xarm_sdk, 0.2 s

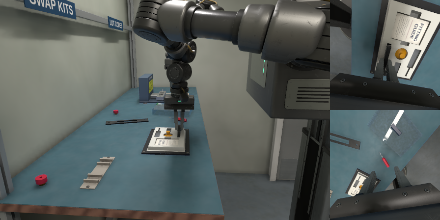R 420 -300 172, 0 0 -100, -64 -77 0, 51. L 385 -88 45, 0 0 -100, 100 8 0, 9. Base. Camera 291 741 344, 17 -95 -27, -98 -17 -2
right.set_servo_cartesian([420.3, -300.0, 171.9, -179.9, -0.1, -39.9])
right.set_gripper_position(398)
left.set_servo_cartesian([385.2, -87.6, 44.6, 180.0, 0.2, 94.6])
left.set_gripper_position(72)
base.move(0.0, 0.0, 0.0)

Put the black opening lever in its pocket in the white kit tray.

right.set_servo_cartesian([420.2, -299.7, 171.9, -179.9, -0.1, -39.9])
left.set_servo_cartesian([385.4, -87.4, 45.4, 179.5, -2.8, 94.1])
left.set_gripper_position(64)
